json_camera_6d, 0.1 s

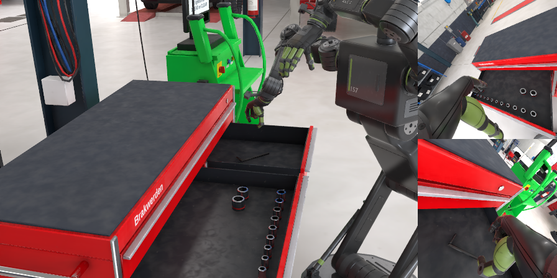R 194 -64 2072, 3 92 39, -45 -34 82, 39, tips 15 10 115, 15 84 116, 6 44 74, -10 40 66, -22 39 59. L 273 -216 1498, 3 92 38, 87 -22 45, 96, tips 15 12 123, 21 -106 124, 4 -106 125, -13 -107 122, -28 -104 102. Camera 1606, -3 -92 -38
{"right": {"position": [0.194, -0.064, 2.072], "rotation": [-0.891, 0.202, -0.407, -0.454, -0.340, 0.824], "gripper": 0.039, "thumb": [0.015, 0.010, 0.115], "index": [0.015, 0.084, 0.116], "middle": [0.006, 0.044, 0.074], "ring": [-0.010, 0.040, 0.066], "little": [-0.022, 0.039, 0.059]}, "left": {"position": [0.273, -0.216, 1.498], "rotation": [-0.495, -0.318, 0.809, 0.868, -0.217, 0.446], "gripper": 0.096, "thumb": [0.015, 0.012, 0.123], "index": [0.021, -0.106, 0.124], "middle": [0.004, -0.106, 0.125], "ring": [-0.013, -0.107, 0.122], "little": [-0.028, -0.104, 0.102]}}

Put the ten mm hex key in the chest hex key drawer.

{"done": true}
